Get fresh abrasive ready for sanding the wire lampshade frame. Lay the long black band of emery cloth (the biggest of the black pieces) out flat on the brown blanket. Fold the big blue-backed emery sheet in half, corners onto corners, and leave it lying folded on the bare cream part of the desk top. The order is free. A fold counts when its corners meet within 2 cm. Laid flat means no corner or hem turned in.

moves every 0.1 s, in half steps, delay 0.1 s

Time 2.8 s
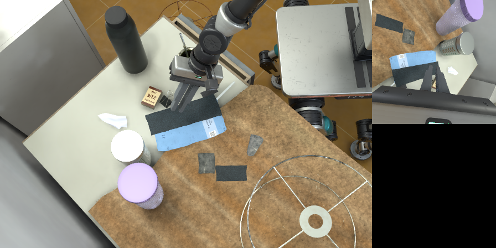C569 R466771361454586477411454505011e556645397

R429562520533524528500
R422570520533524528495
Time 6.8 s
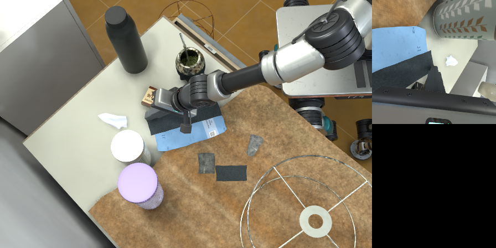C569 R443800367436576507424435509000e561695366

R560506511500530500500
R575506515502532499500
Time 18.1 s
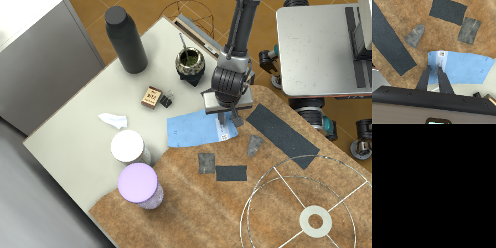C569 R505800363499600500401499487025e533668420

R501506502500500500494
R501506502500500500490
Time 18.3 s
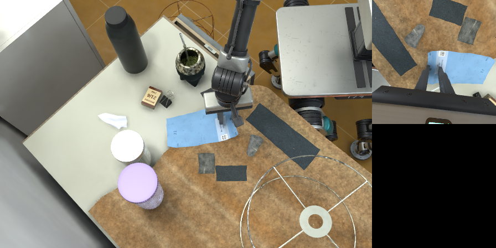C569 R505800363499600500401499487027e533668420

hold
hold
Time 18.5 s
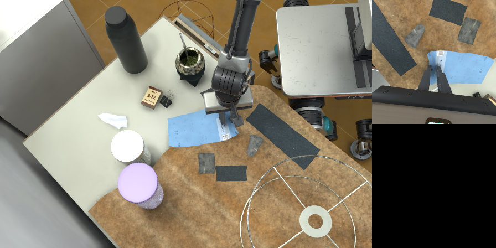C569 R505800363499600500401499487018e533668420

R501506502502500499494
hold
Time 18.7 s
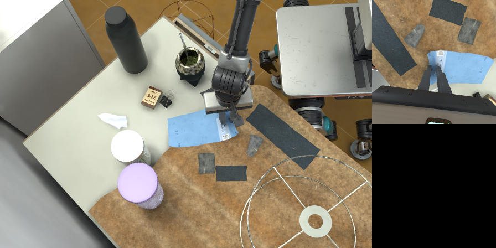C569 R505800363499600500401499487013e533668420

R501506502501500497493
R501506502499500498493
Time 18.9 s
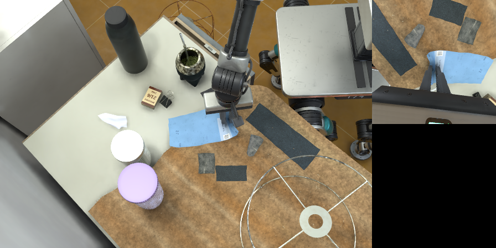C569 R505800363499600500401499487005e533668420

R504506502499500498505
hold
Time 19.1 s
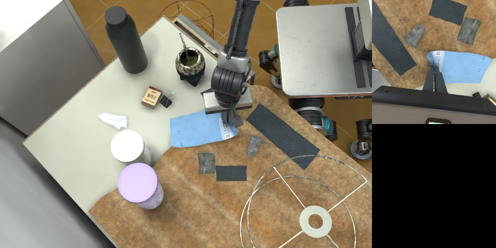C569 R505800363500600500401500487007e533668420

hold
hold
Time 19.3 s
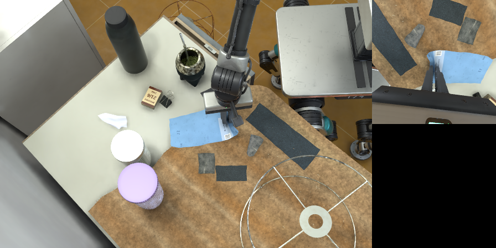C569 R505800363499600500401499487007e533668420

R503506501502500499500
hold
hold
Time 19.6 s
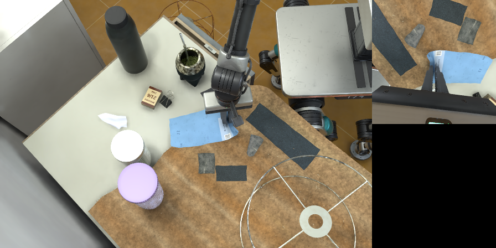C569 R505800363499600500401499487007e533668420

hold
R500500500500500500500
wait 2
R500502500500500500497
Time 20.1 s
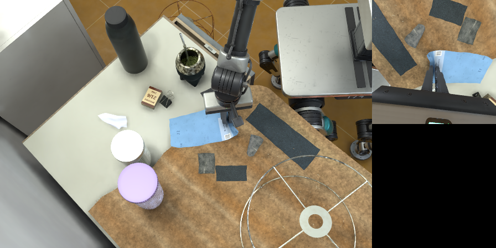C569 R505800363499600500401499487008e533668420

hold
R500496500
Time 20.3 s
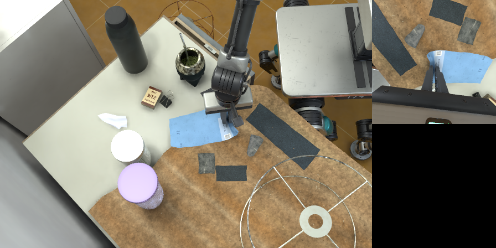C569 R504800363499600500401499487003e533668420

R504482499499500496500
R509460499502500492500
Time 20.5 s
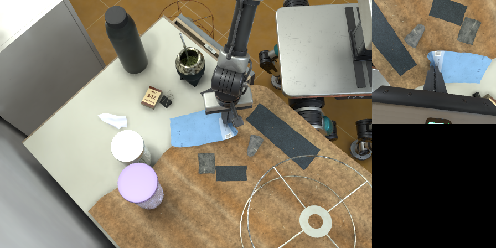C569 R505800363499600500401499487003e533668420

R513428498500502486500
R521400498501502480500
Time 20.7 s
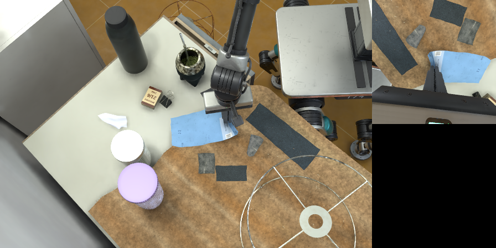C569 R505796363502600501401502487003e533666422

R528382499502502477500
R537376497504502473500
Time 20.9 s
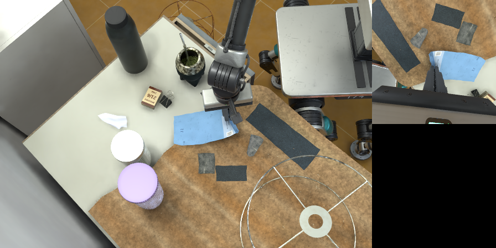C569 R507789363507600501401507488003e534663425

R544376497505502471500
R548380497504502469500
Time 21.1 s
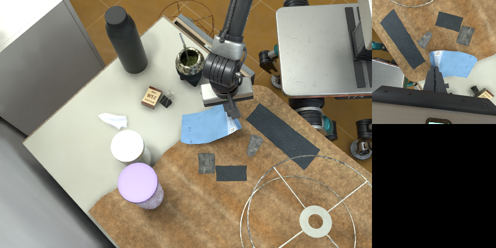C569 R509779362513599502402513489003e535660427

R553386496504502469500
R553396496503502472500
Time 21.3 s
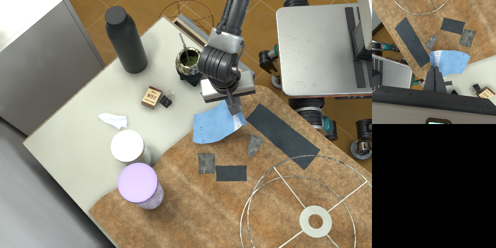C569 R514767362523597503403523490003e536657428

R546416496502502477500e501494516
R534440497502502482500e498502516
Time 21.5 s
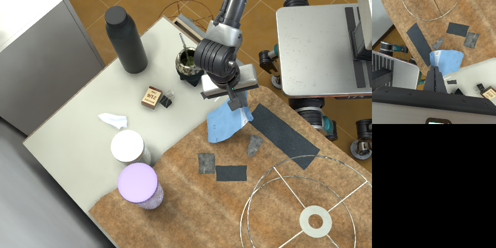C569 R517761362528596503405528490003e537656429

R519464500
hold
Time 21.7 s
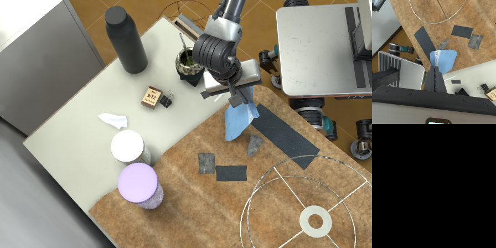C569 R520757362532595503406532491003e537656431

hold
hold
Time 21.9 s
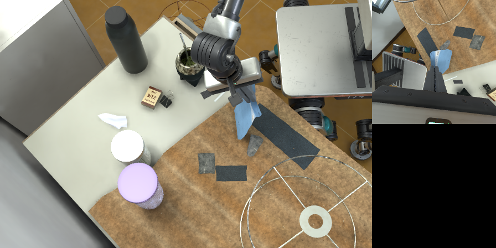C569 R520755362534594503406534491003e536656431

hold
hold
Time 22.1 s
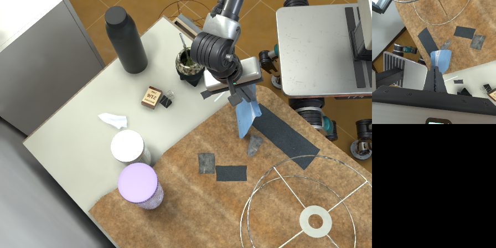C569 R521755362534594504406534491003e536656431

hold
R490512499
R476520497498498501500
R448522494
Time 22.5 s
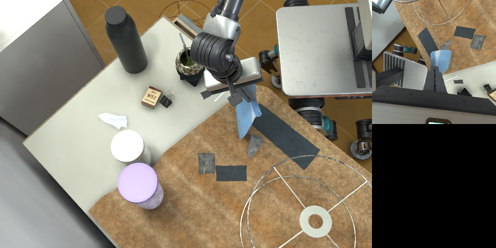C569 R519757362534594504406534491003e536658430

R420516491498500504500
R400516489498500508500
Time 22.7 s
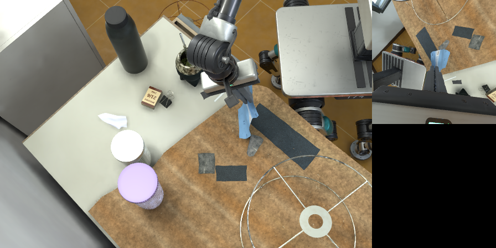C569 R516758361534594503406534490003e534661429

R391518490498500511500
R391522490499500513500
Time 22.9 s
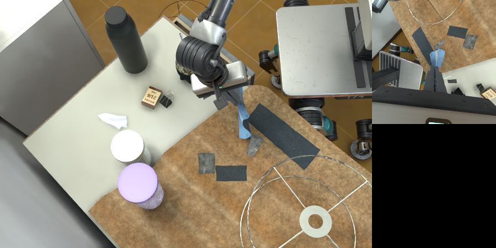C569 R506759360531595502406531490003e533665426

R392528489500500514500
R401534491499500517500
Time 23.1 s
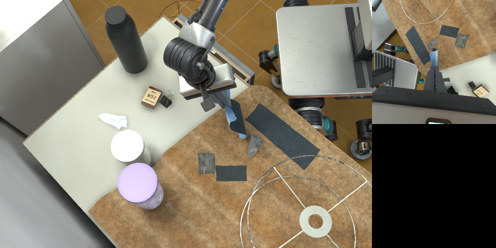C569 R497761359528596502405528490003e532669423

R412540491499500520500
R446550495499500520500
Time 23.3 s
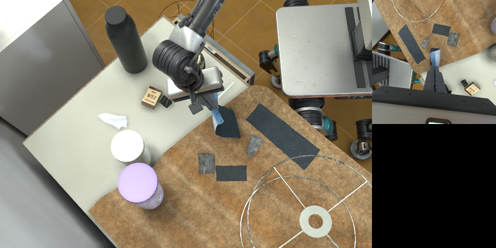C569 R492763358525597502404525490003e531673420

R483560499498500523500
R517562501498500523500
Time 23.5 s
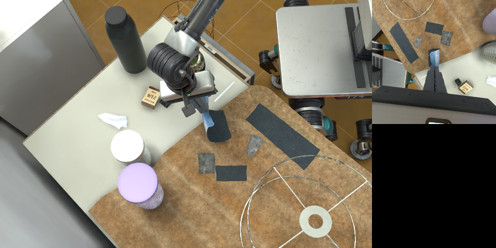C569 R487767358520598502403520490003e531674420

R538558504498500526500
R544548505497500521500
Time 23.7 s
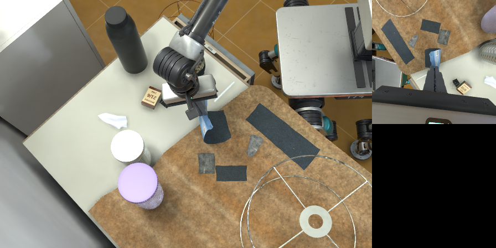C569 R489772358514599501402514490003e531671422

R541538504498500518500
R528524503
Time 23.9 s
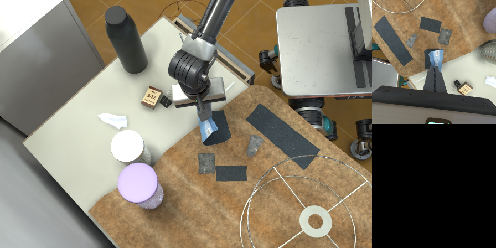C569 R492776359508600501401508490003e532668424

hold
hold
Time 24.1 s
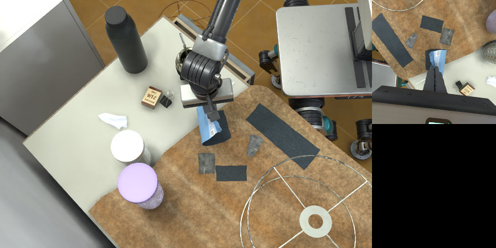C569 R495778359504600500401504490003e533666425

R503502501498500501500
hold
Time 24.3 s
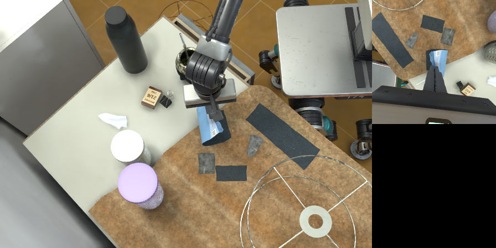C569 R495778359504600500401504490003e533666425

R500500500
hold
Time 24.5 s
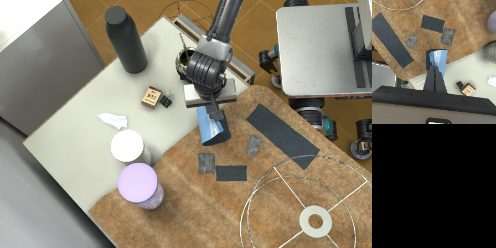C569 R495778359504600500401504490003e533666425

R500502500
R503510501501500504500
R506522501500502512500
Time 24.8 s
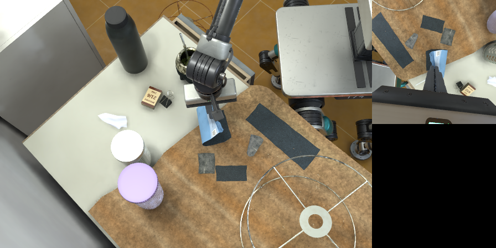C569 R495779359503600500401503490003e533666425

R510540501500504519500e512476482
R514554500499504524500
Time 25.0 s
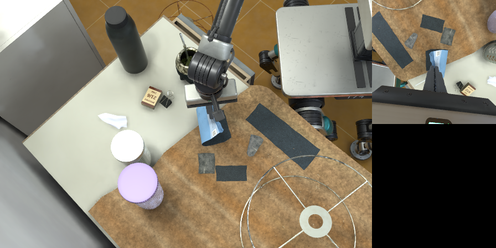C569 R495780359501600500400501490003e533664424

R517562501499504527500
R518560502498502526500
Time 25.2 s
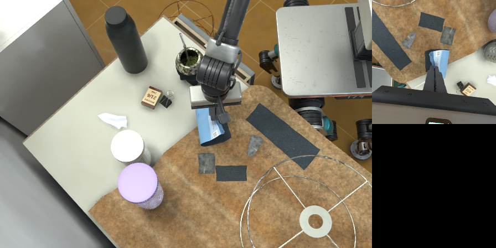C569 R497786359492600500401492492003e535662422

R521558503497502521500
R518552502498500518500
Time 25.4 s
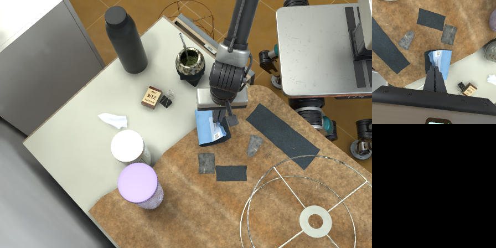C569 R498789359487599500401487492003e536661419

R517546501498500516500
R514540500499500513500
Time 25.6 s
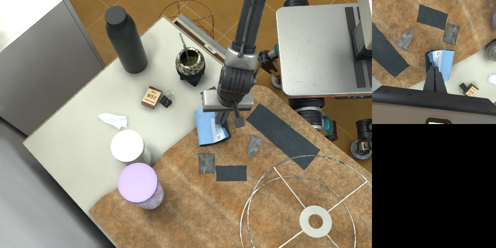C569 R499794359481598499402481493003e537661416

R510526501
hold
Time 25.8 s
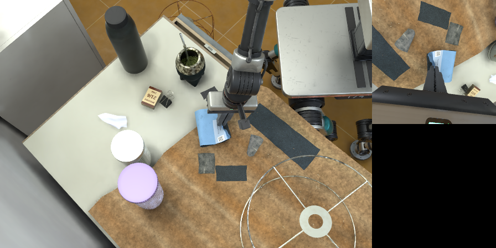C569 R500797359479598499403479493003e538661413

R503506501
hold
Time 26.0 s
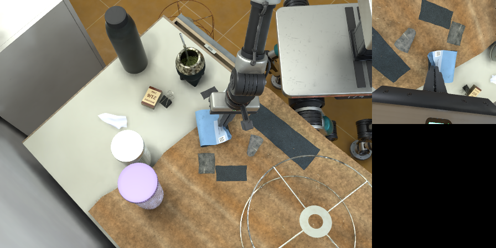C569 R501798359478598498403478493003e538661413

hold
hold
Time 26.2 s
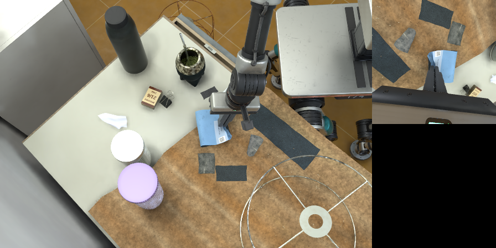C569 R501798359478598499403478493003e538661413

R500500500500500500524
hold
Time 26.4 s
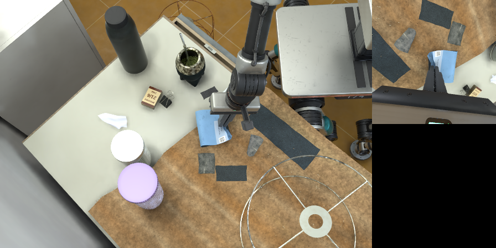C569 R501798359478598499403478493023e538661413

hold
hold
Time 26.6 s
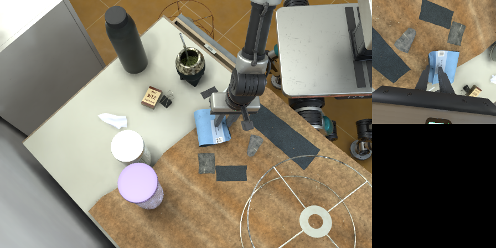C569 R501798359478598498403478493027e538661413

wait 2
R500498500
R503482501499500503500
R506462501499500506500
R508438502499500510500
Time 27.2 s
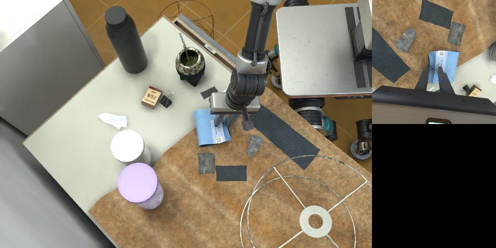C569 R501797359477597498403477493027e539659413

R503424501498500516500
R483434499499500527500
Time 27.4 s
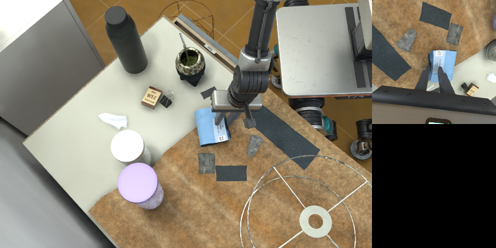C569 R501792360475597498404475493027e542653413

R460454498497500535483
R438484497499500542500
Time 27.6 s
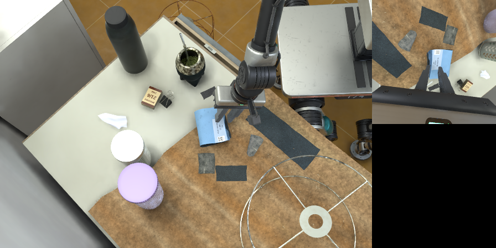C569 R499786360465594497407465493014e546649410

R429504494497500543486
R435516495497500535500
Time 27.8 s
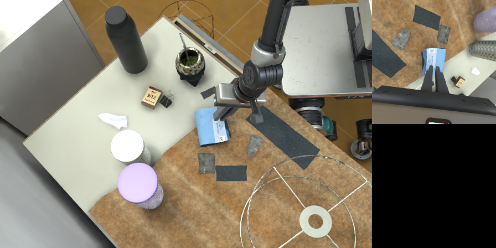C569 R495785360457590497410457493000e548649406

R448516494497500528500
R468512495
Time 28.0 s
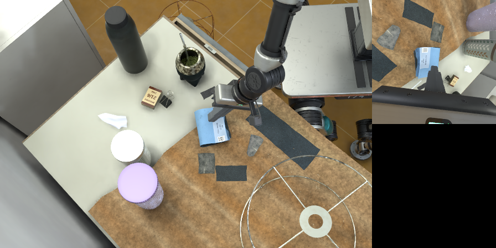C569 R490786359449586496414449494000e547651403

hold
hold
